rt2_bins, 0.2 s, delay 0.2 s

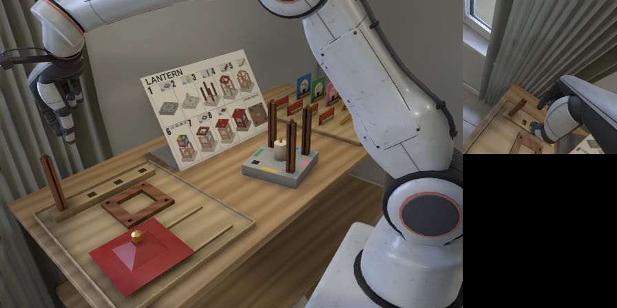R 793 115 241, 0 -1 -100, 98 -19 0, 20, tips 21 38 176, 22 95 178, 9 62 105, -14 57 94, -30 56 85. Base. Camera 38 517 585, 51 -71 -49, -83 -56 -6

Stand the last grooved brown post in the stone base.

0 139 136 123 128 129 126 219 128 128 128 128 128 128 128 128 128 128 128 128 128 128 128 128 128 128
